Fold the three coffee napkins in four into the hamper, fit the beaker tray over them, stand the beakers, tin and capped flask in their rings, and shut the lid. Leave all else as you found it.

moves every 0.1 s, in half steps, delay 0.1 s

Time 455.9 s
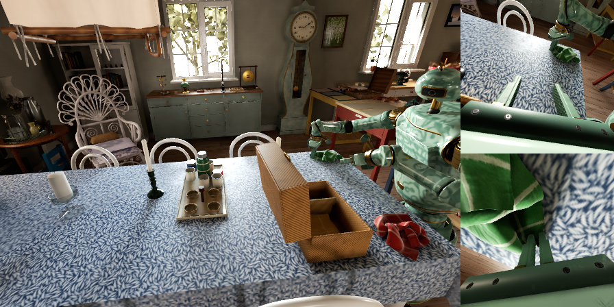C526 R632669570500600500439500420009e696628601 L633623473481553583597500522060e670600360

hold
R502502500
hold
R502498500
R502492500
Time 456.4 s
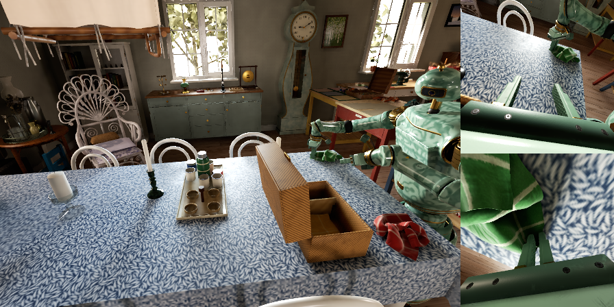C526 R632669570500600500439500421009e696628601 L633623473481553583597500522060e670600360

R502484500
R502482498500500500495
R502478498
R504478500
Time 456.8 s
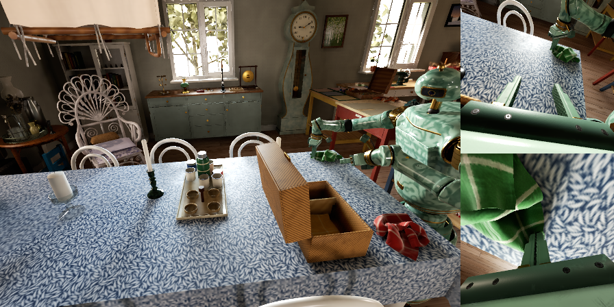C526 R632666570500600500439500421001e696626602 L633623473481553583597500522060e670600360

R504480500
R502486500
hold
hold
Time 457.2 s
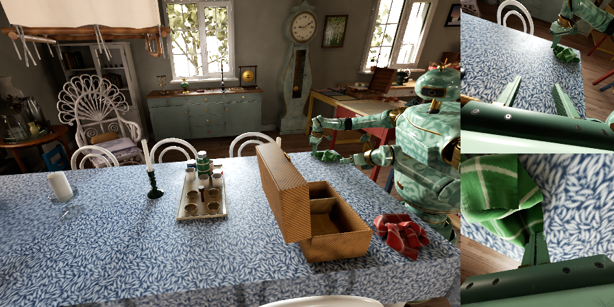C526 R633663570500600500439500421001e696624603 L633623473481553583597500522060e670600360

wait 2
R506480494498504502500
R510458490496508502500
R511450487496508502500
R511452487498508502500
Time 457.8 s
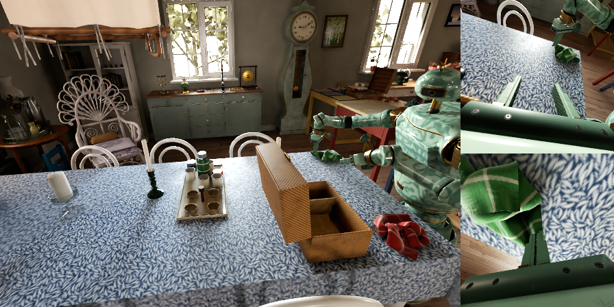C526 R634657569499600498437498423001e696621604 L633623473481553583597500522060e670600360

R511452487498508502500
R513452487496508502500
R513450487496510500500
R511452487496510500500
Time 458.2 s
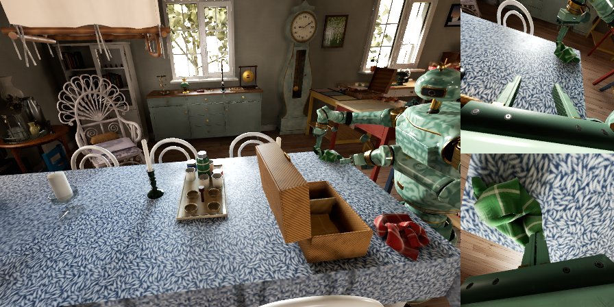C526 R637647566497600497432495427001e696614606 L633623473481553583597500522060e670600360

R505452482496510502500
R501452478496510504500
R499452476496510504500
R499454476496512504500
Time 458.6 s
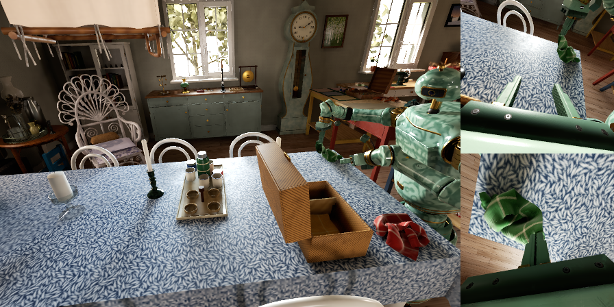C526 R637635561494600494426491433001e694605607 L633623473481553583597500522060e670600360

R499454476496512504500
R497452474496512504500
R497452476496512504500e484474491
R499454476496512504500
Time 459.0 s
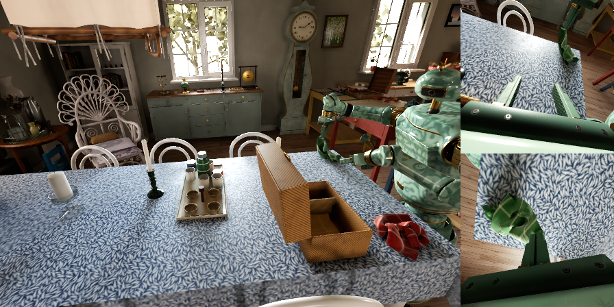C526 R636627557490599493421488440001e691600606 L633623473481553583597500522060e670600360

R499454476496512504500
R499452476496512504500
R499452476496512504500
R497454476496510504500
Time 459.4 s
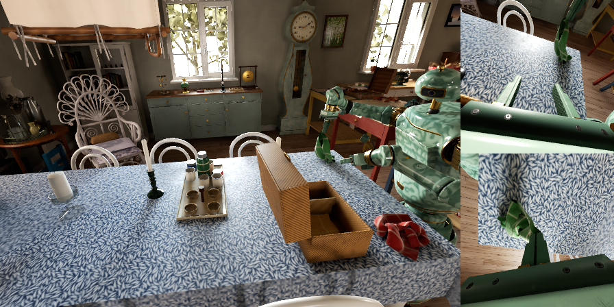C526 R636615551486599491416484448001e688592604 L633623473481553583597500522060e670600360

R493454474498512506500
R491456474498512508500
R491456472496512508500
R491456472496514508500
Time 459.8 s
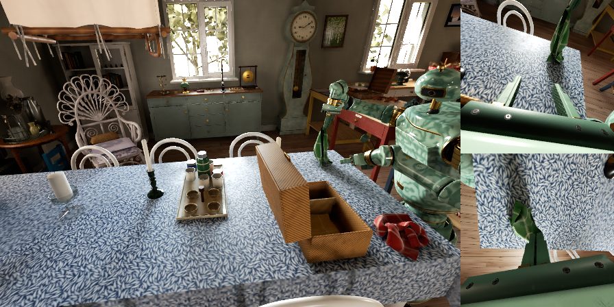C526 R634607546481598491413479455001e686586601 L633623473481553583597500522060e670600360

R489458472496514508500
R489458474498512508500
R489458474498512508500
R491456472496512508500
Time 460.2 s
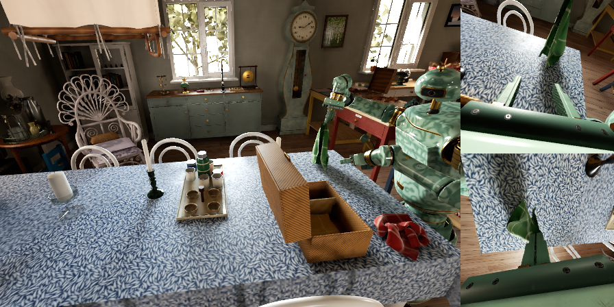C526 R632598540475596492411474464001e683580597 L633623473481553583597500522060e670600360

R491456472496514508500e487474477
R489456474496514508500
R489456474496512508500
R491458472498512508500
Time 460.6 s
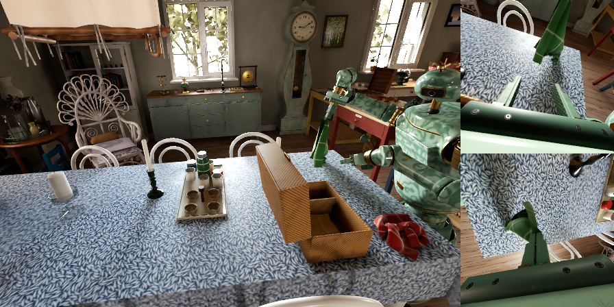C526 R629589535469595492409468474001e681573592 L633623473481553583597500522060e670600360

R491458472498512508500
R489456474496514508500
R489456474496514508500
R491456474498512508500
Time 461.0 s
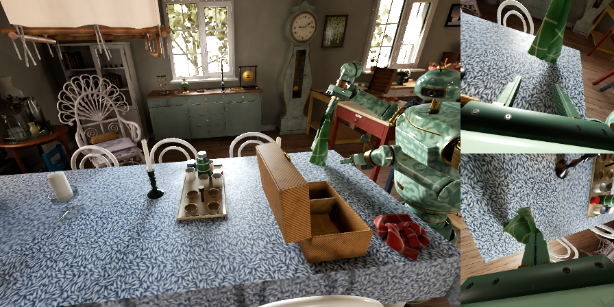C526 R626580529463593494409462483001e679566587 L633623473481553583597500522060e670600360

R491458474498512508500
R491460474496512508500
R495474484
R500490496500502502500
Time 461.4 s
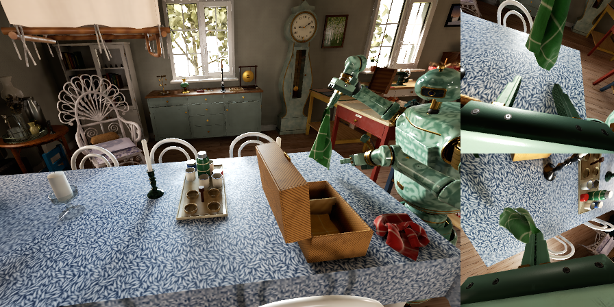C526 R624571524458591496410458491001e679559580 L633623473481553583597500522060e670600360

hold
hold
hold
hold
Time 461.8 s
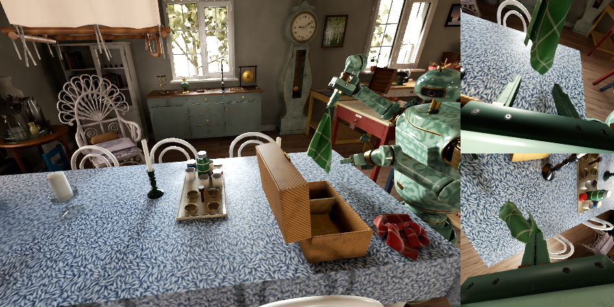C526 R624571524457590496410457492001e679558579 L633623473481553583597500522060e670600360

hold
hold
hold
hold
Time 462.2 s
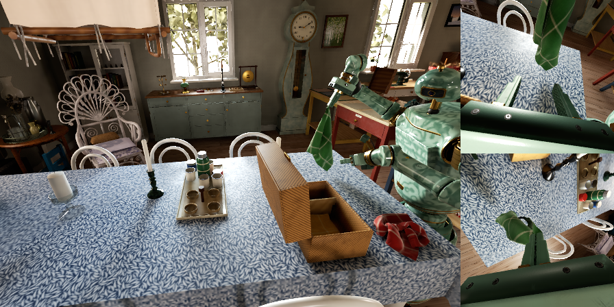C526 R624571524457590496410457491001e679558579 L633623473481553583597500522060e670600360

hold
hold
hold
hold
